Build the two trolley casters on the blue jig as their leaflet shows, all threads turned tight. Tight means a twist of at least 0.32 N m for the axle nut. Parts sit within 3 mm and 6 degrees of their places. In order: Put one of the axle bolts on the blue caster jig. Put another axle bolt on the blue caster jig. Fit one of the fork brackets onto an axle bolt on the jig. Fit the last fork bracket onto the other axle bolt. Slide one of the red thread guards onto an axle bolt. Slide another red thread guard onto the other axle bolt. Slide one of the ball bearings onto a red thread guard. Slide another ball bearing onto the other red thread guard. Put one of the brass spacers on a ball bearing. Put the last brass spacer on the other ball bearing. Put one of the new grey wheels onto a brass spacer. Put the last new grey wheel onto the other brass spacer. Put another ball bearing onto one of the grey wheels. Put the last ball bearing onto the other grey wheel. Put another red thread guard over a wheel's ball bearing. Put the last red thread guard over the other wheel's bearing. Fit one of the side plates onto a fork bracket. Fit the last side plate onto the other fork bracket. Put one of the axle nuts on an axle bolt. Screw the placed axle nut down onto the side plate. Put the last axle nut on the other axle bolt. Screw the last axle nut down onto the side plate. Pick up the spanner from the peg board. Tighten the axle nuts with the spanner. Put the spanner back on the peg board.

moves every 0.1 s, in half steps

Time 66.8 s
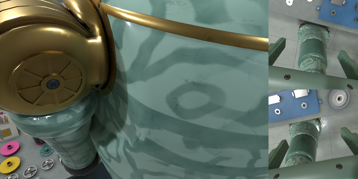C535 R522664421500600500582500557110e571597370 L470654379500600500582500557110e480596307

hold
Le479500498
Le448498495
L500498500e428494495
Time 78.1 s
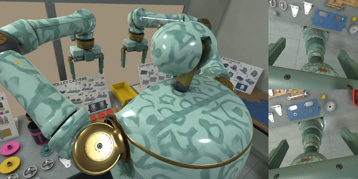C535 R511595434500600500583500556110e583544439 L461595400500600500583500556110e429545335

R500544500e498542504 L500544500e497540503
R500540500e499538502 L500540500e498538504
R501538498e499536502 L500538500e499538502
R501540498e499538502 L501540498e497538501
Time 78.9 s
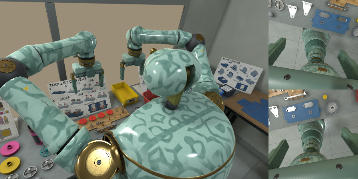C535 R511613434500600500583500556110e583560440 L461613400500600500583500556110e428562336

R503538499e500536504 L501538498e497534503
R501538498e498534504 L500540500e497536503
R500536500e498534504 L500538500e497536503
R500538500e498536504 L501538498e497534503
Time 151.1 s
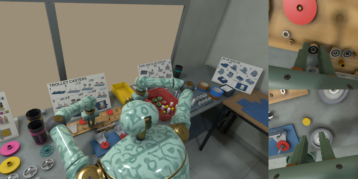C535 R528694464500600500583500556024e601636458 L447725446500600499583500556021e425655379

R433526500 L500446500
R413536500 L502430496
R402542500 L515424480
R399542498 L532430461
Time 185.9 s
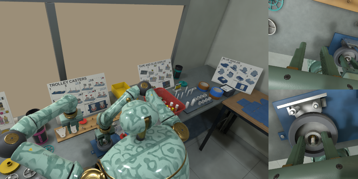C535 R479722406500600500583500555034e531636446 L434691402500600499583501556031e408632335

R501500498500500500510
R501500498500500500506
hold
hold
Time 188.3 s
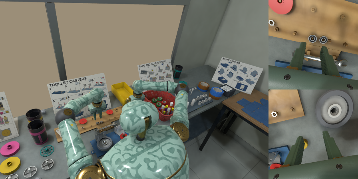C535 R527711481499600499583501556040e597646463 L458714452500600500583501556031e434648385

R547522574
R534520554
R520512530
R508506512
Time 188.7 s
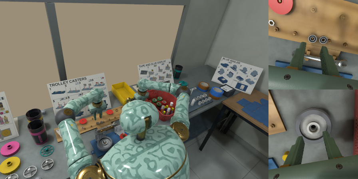C535 R535715493500600499583501556040e600650463 L458714452500600500583501556031e434648385

hold
hold
R501498498
R499506497
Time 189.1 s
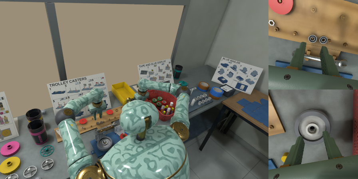C535 R535716494500600500583500556040e600650463 L458714452500600500583501556031e434648385

R499524497
R496538498
R498542499
R499538497
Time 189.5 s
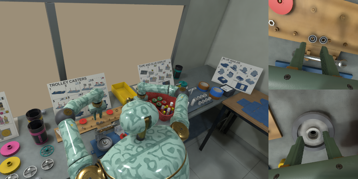C535 R535724494500600500583500555040e599654464 L458714452500600500583501556031e434648385

R501534498
R501524498
hold
hold
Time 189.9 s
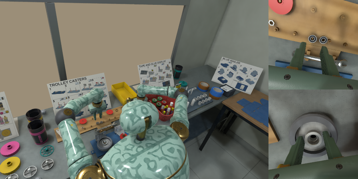C535 R535728494500600500583500556040e599656464 L458714452500600500583501556031e434648385

hold
R500498500500500500460
hold
hold
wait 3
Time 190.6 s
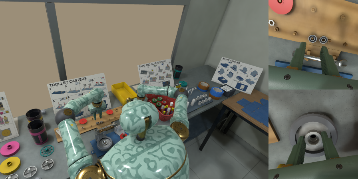C535 R535728494500600500583500555033e599656464 L458714452500600500583501556031e434648385

R501482498
R501462498
R501438498
R500420496
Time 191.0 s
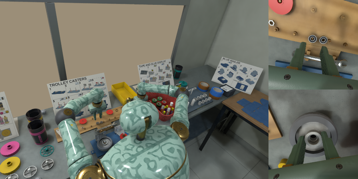C535 R535721494500600500583500556033e600653464 L458714452500600500583501556031e434648385

R494408482
R487410464
R475438435e494454489
R466470412e491462492
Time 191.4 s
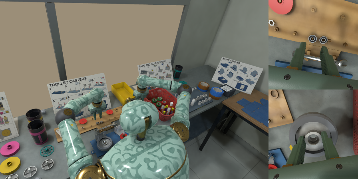C535 R532704486500600500583500555033e600644461 L458714452500600500583501556031e434648385

R460490400
R459498398
R460500396
R460500394
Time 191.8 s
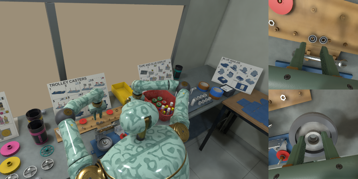C535 R523703465500600500583500555033e595639461 L458714452500600499583501556031e434648385

R460500396
R460500396
R460500394
R460500396
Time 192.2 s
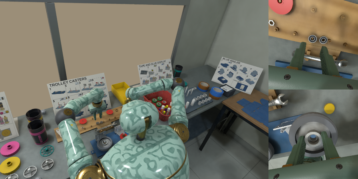C535 R515703443501600500583499555033e583632460 L458714452500600499583501556031e434648385

R465502409
R471506425
R482518451
R491526475
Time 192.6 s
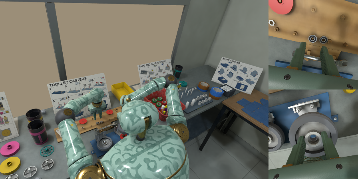C535 R509705427501600500583499555033e570628458 L458714452500600500583501556031e434648385

R496518490
hold
hold
R501498498
R501500498
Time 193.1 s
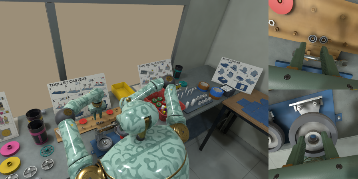C535 R508708426500600500583500555033e568629458 L458714452500600500583501556031e434648385

R501504498
R501508498
R501510498
R501510498
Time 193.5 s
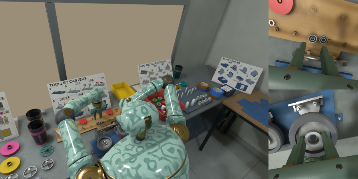C535 R508710426500600500583500555033e567630459 L458714452500600500583501556031e434648385

R501508498
R501508498
R501510498
R501510498
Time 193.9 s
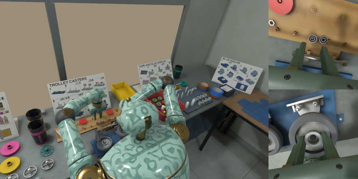C535 R508712425500600500583500555033e566632459 L458714452500600500583501556031e434648385

R500508500
R502508501
R503510499
R501510498
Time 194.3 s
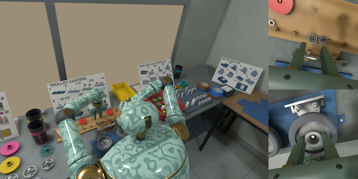C535 R508715426500600500583500556033e566633460 L458714452500600500583501556031e434648385

R501510498
R500508500
R500508500
R501508498
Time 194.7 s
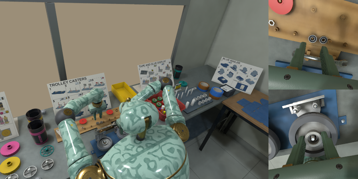C535 R508717426500600500583500555033e565634461 L458714452500600500583501556031e434648385

R501510498
R501510498
R500508500
R497506501
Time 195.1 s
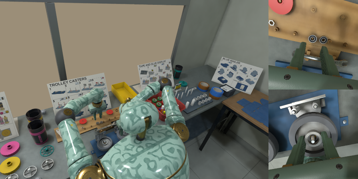C535 R508719426500600500583500555033e564636461 L458714452500600500583501556031e434648385

R498502499
R500500496
R502500494
R505502498
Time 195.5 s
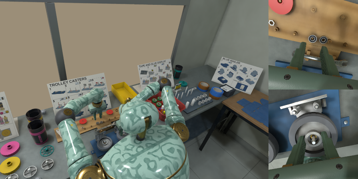C535 R508720425500600500583500556033e564636461 L458714452500600500583501556031e434648385

R504502502
R502502501
R500504500
R501508498
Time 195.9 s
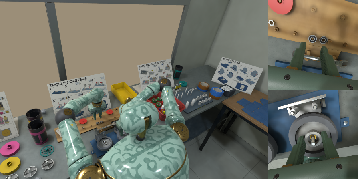C535 R508721426500600500583500555033e564637461 L458714452500600500583500556031e434648385

hold
hold
R500498500
hold
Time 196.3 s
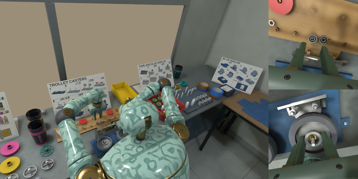C535 R508721426500600500583500555033e564637461 L458714452500600500583500556031e434648385

hold
R501498498
R501498498500500500510
R501500498500500500507 L498510499
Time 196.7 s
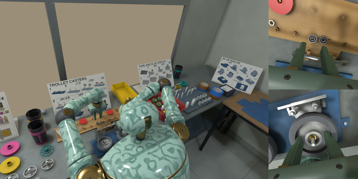C535 R508721426500600500583500555043e564637461 L458714452500600500583500556031e434648385

L496526498
R501488498 L496536498
R501472498 L498540499
R501448498 L501538498
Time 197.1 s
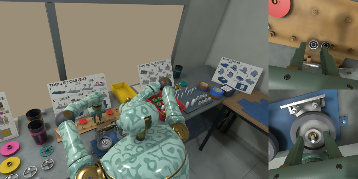C535 R508717426500600500583500555040e565635461 L457723452500600499583501556031e434652386

R500422500 L501534498
R512418518 L501522498
R527430544 L501508498500500500469
R541448567500500500500
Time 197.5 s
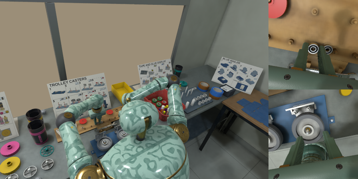C535 R512701432500600500583500556040e574628458 L458727452500600499583501556021e434655386

R548464581
R551474585
R552476587
R551476585
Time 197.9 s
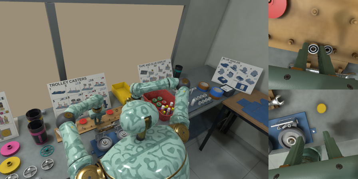C535 R522696450499600499583501556040e592631458 L457727452500600499583501556021e434655386

R550476582501500498491
R541482567
R531488550
R519492528
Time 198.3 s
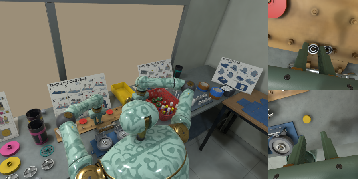C535 R530692463499600499583501556031e602635457 L458727452500600499583501556021e434655386

R509496510
hold
R500500500 L500500500
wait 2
L501490498
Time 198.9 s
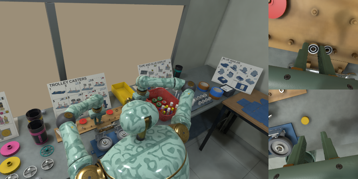C535 R531692464500600500583500556031e602635457 L457727452500600499583501556021e434655386

L501474498
R488502497500492500500 L500452500
R470508494500482500500 L500432500
R446516490500468500500 L506424485
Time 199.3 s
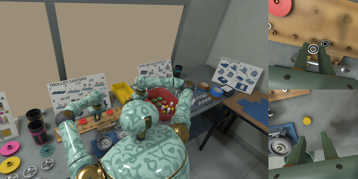C535 R527693464500600499579500561031e599635458 L458717452500600500583501556021e434650385

R424524489502452501500 L516424463
R410528488502444501500 L529446438
R402530484500440500500 L540474417e471452455
R400530484500438500500 L544494406e473458456
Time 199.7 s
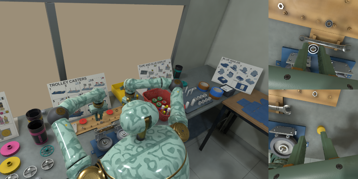C535 R509699461501600499550500587031e580638463 L463706440499600500583500556021e429639377

R400530484501438503500 L545500404
R400532485501438503500 L543502403
R401530486501438503500 L543502403
R414528487501440503500 L541504409
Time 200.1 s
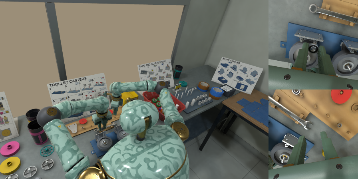C535 R487706458501600499505501600031e559646463 L473706420499600500583500556021e425632369

R432524491501444503500 L537504424
R436528492502460501500 L527514446
R428538491 L515526470
R430538490501496503500 L506524485
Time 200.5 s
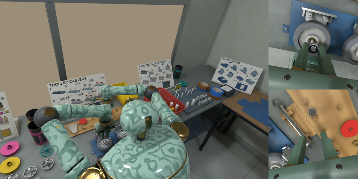C535 R472713456501600499476501597031e543654459 L478710408500600499583501556021e424630367

R449530491
R474518495
R492506499 L503500499
hold
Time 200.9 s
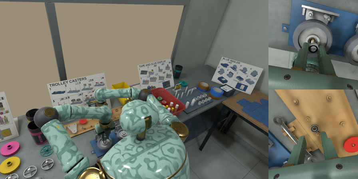C535 R465717455500600499476501597031e537658456 L479711407500600499583501556021e424631367

hold
hold
R500498500 L501500498
L500506496
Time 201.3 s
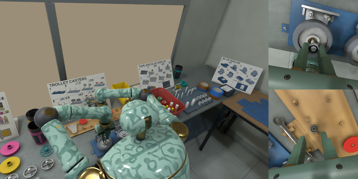C535 R465717455500600500476500597031e537658456 L479712407500600499583501556021e424631368

L500510496
L501510498
L501510498
L501510498
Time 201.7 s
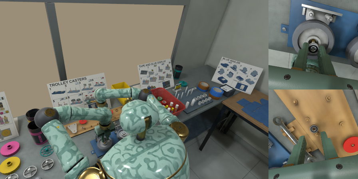C535 R465717455500600500476500597031e537658456 L478714407500600499583501556021e424632368

L501510498
L501510498
L501510498
L500510500
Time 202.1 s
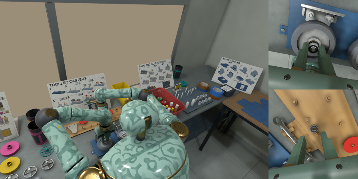C535 R465717455500600500476500597031e537658456 L478717407500600499583501556021e424633369

L500508500
L500506500
L501504498
L500502496
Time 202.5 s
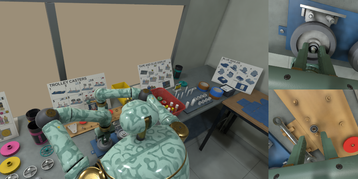C535 R465717455500600500476500597031e537658456 L478718407500600499583501556021e423634370

L502502496
hold
L504502500
L504502502
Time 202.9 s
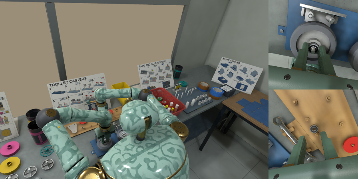C535 R465717455500600500476500597031e537658456 L479718407500600499583501556021e424635370

L500502500
L499502497
hold
L501500498
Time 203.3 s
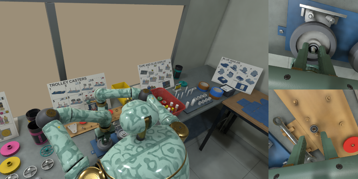C535 R465717455500600500476500597031e537658456 L478719407500600499583500556021e423635370

hold
hold
R500516500 L501500498500500500510
R499532502 L501498498500500500507
R499540502 L500482500
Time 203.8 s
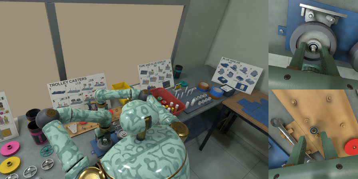C535 R464721455500600499476500597031e536660456 L478719407500600499583500556028e423635370

R501540503 L500462500
R502536501 L498436499
R501530498 L492420499500500500535
R501518498 L463430495
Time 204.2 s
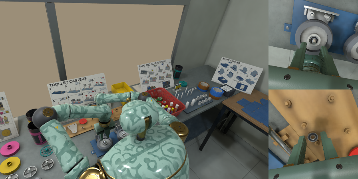C535 R465729456500600500476500597031e536665456 L477706407500600500583500556042e424628364

R501504498500500500469 L432448491
L411464488
L405472488
L405476488
